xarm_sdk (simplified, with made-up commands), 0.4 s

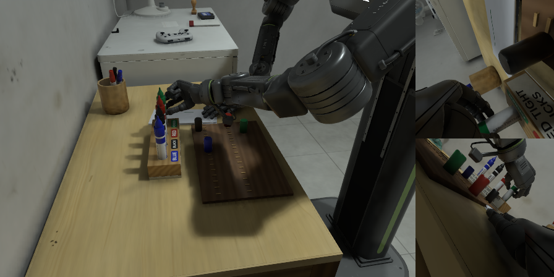R 370 -151 706, 35 21 -91, 79 45 41, 24, tips 46 87 63, 23 120 81, 4 129 85, -15 122 82, -34 103 72. L 561 -39 832, 92 19 -34, -21 98 -2, 19, tips 12 -22 105, 20 -54 105, 4 -53 105, -8 -36 47, -18 -35 43. Base. Camera 555 682 1195, -13 -83 -54, -99 16 -1
right.set_servo_cartesian([370.3, -150.7, 706.4, 156.0, -0.2, 119.9])
right.set_gripper_position(257)
right.move_thumb(46.4, 87.4, 62.7)
right.move_index(22.8, 120.1, 81.0)
right.move_middle(3.7, 128.6, 85.3)
right.move_ring(-14.8, 121.8, 81.6)
right.move_little(-33.6, 103.1, 71.6)
left.set_servo_cartesian([560.6, -39.1, 832.2, -175.9, 69.9, -163.8])
left.set_gripper_position(198)
left.move_thumb(12.3, -22.0, 104.8)
left.move_index(20.2, -53.5, 105.4)
left.move_middle(4.5, -53.2, 105.4)
left.move_ring(-8.3, -35.8, 47.2)
left.move_little(-18.1, -34.8, 42.9)
base.move(0.0, 0.0, 0.0)

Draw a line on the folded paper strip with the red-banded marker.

right.set_servo_cartesian([370.2, -151.0, 705.7, 156.2, -0.2, 119.9])
right.set_gripper_position(240)
right.move_thumb(46.4, 87.4, 62.6)
right.move_index(22.7, 119.9, 81.3)
right.move_middle(3.7, 126.6, 88.4)
right.move_ring(-14.8, 120.9, 82.4)
right.move_little(-33.8, 102.8, 71.8)
left.set_gripper_position(322)
left.move_thumb(12.7, -17.0, 104.7)
left.move_index(20.1, -60.2, 105.3)
left.move_middle(4.5, -60.9, 105.4)
left.move_ring(-8.3, -34.8, 49.7)
left.move_little(-17.6, -33.8, 44.4)
